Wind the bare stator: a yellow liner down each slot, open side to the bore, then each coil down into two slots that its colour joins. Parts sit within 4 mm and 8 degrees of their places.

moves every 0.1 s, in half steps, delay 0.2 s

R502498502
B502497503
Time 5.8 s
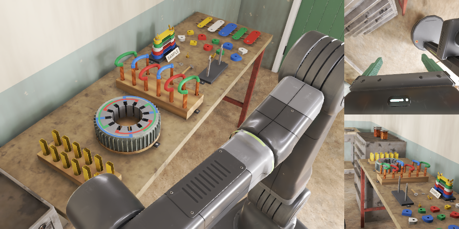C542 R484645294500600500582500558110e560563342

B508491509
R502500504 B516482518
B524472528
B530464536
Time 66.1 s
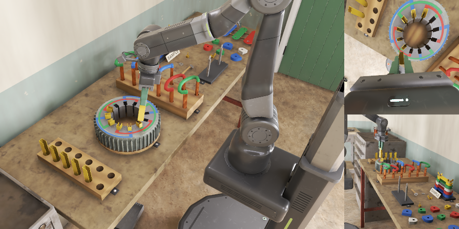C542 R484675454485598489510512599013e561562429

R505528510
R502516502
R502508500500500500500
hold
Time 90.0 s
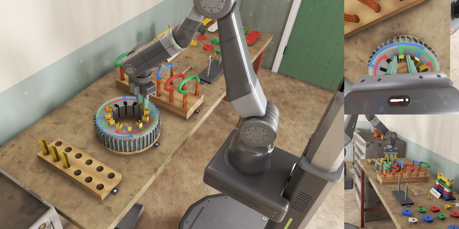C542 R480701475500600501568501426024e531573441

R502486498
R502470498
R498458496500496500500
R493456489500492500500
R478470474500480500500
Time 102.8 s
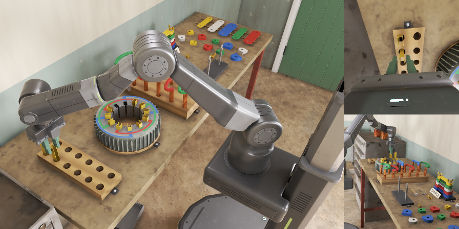C542 R409702417500600500553500585018e493603413

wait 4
R504498502
hold
hold
hold
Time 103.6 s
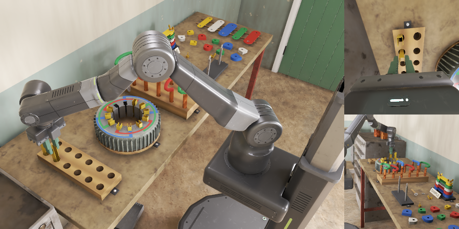C542 R409702417500600500553500585018e493603413

R502496500500500500497
hold
hold
hold
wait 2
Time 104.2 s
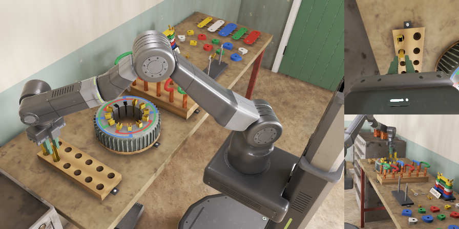C542 R409702417500600500553500585018e493603413

R504498502500500500497
hold
R502498500500500500497
hold
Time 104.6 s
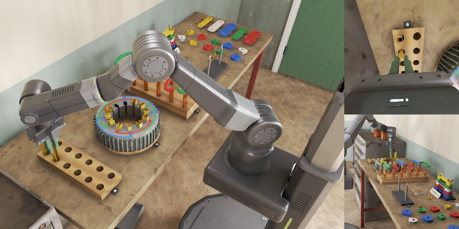C542 R409702417500600500553500585013e493603413

R502492500
R504478500
R504454502
R504428504498502500500
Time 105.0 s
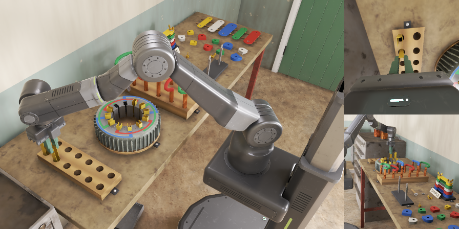C542 R409700417500600500553500585013e493602413

R513412515500506498500
R526408532500512498500
R542422553500518496500
R561448576500526494500
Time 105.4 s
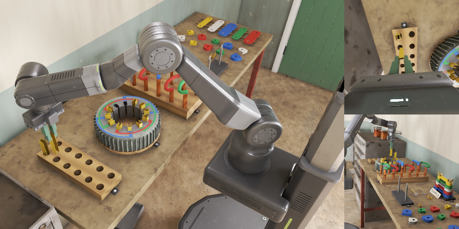C542 R411683420501600500557499582013e499595415

R572472589501530492500
R576488595501532492500
R576496597499534492500
R578498598499534492500
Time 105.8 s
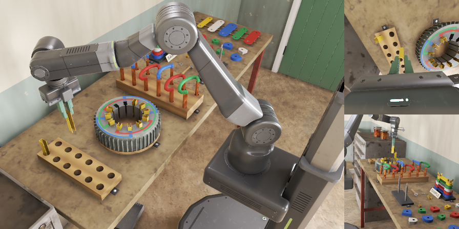C542 R425676438506600500573496568013e508586424

R578498598499534492500
R578498596499534492500
R576500595499532492500
R576500593499532492500
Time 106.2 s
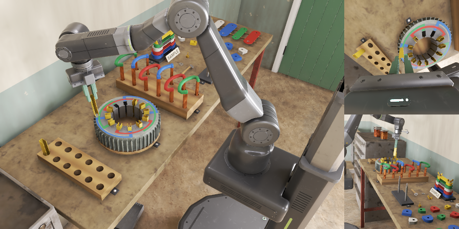C542 R442676459511599496588493547013e516581434

R570506587499530492500
R561518574498526494500
R544526555498520496500
R526524532498512496500
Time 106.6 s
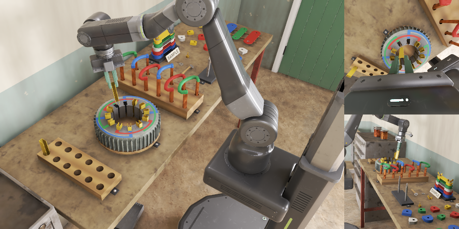C542 R456678478515599491596488527013e521579443

R513516513
hold
hold
R502498500
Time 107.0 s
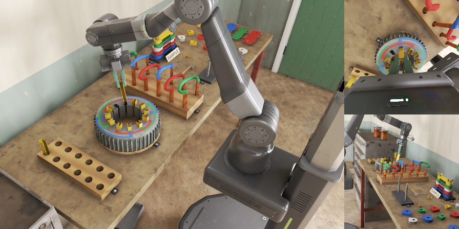C542 R460682483516598489597487522013e520580446

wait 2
R500500500
R500502500500500502500
R500506500
R500506500
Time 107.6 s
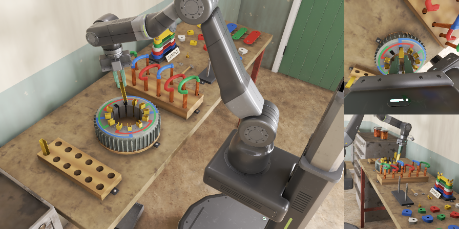C542 R459682483516598489597487522013e520580446

R498504504
R500502502502500504500
R506504496507500511500
R511504493509498513500
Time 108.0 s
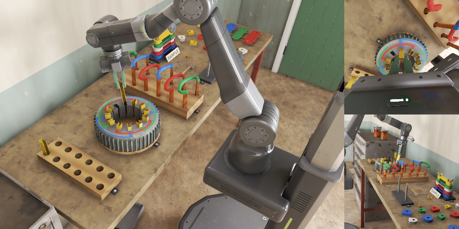C542 R459683483515598489597488522013e520580447

hold
hold
hold
hold
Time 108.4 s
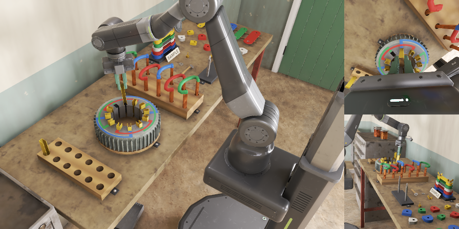C542 R460684482509599494597493523013e523578445

hold
hold
R502500498
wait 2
R508510495505500508500
R515524491511500517500
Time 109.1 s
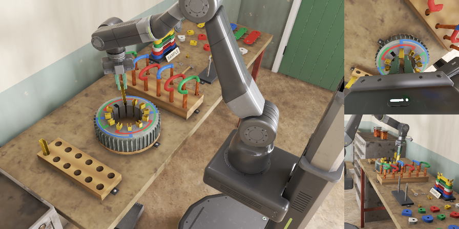C542 R460684482509599494597492522013e523578445

R513540491511500515500
R506554494505500508500
R502558498
R502546498
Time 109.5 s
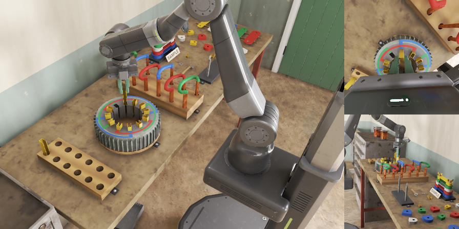C542 R462691481500600500598500522013e524577443

R504530498
R502514500500500500511
R502504500
hold
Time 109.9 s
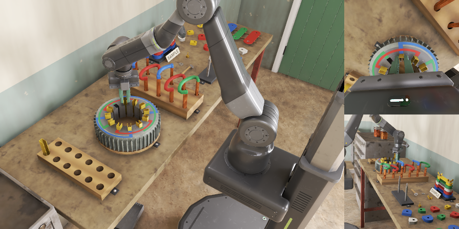C542 R462700481500600500598500522013e521579444

hold
hold
hold
R502486500
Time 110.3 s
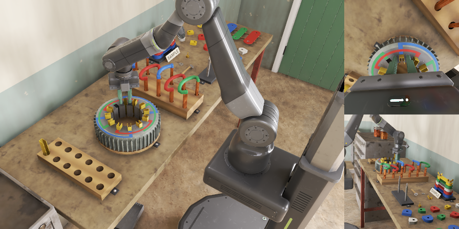C542 R462700481500600500598500522024e520579444

R502474500
R500462498
R494460494500498500500
R481474481500492500500
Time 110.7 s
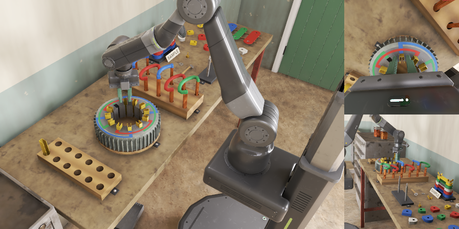C542 R462697481500600500598500522024e523578443

R464492465500486500500
R444498446500480500500
R427498431500474500500
R417498424500470500500
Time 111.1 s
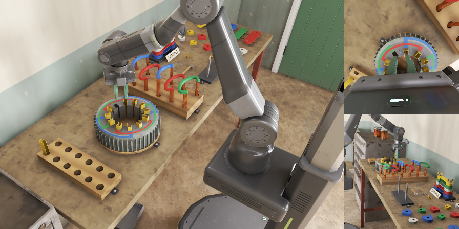C542 R456692475500600500596500529024e520578440

R415500422500468500500
R415498420500468502500
R415498422500470502500
R415498422498470500500
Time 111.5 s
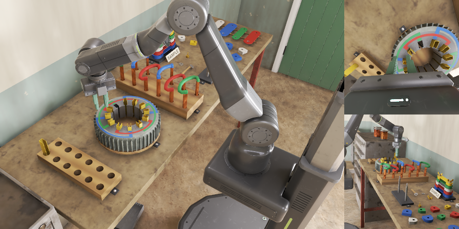C542 R438692459500600500587500550024e510585432

R415498422498468500500
R413498422500468502500
R415498422500470502500
R421498426500472500500
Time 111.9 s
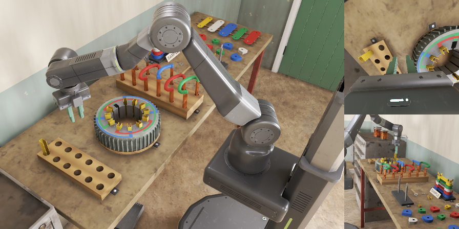C542 R419692442500600500573500569024e499595424

R430500435500474500500
R447508450498480502500
R466516468498488502500
R485528485500494502500
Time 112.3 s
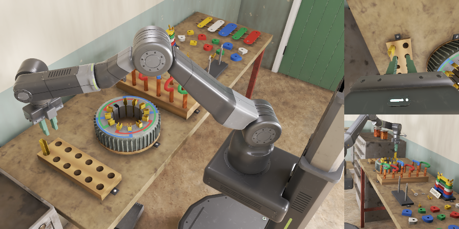C542 R402693426501600500557499582024e489607417

R496540496500498502494
R502534502
R502522502
R504508500500500500500
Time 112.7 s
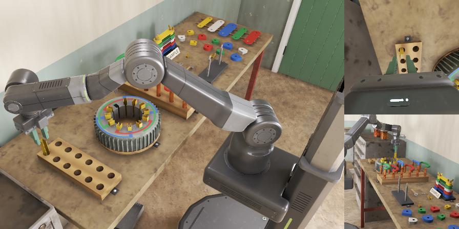C542 R399700423500600500554500584024e486612416

R504502500
hold
hold
hold
